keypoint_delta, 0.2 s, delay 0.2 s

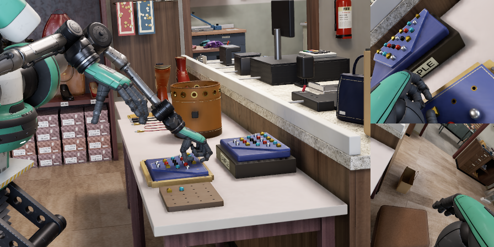R -169 262 1405, 0 100 0, 99 0 -16, 96, tips 15 -12 123, 21 106 124, 4 106 125, -13 107 122, -28 104 102. L 8 560 2068, 0 100 0, -99 0 -17, 9, tips 16 -31 99, 17 -66 108, 6 -43 74, -10 -41 66, -21 -39 60. Camera 590, -1 20 98, 100 6 0

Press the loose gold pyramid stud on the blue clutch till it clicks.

R506501503499499499499500499 L506502502493500499504500501t503506512i500500500m500500500r500500500l500500500
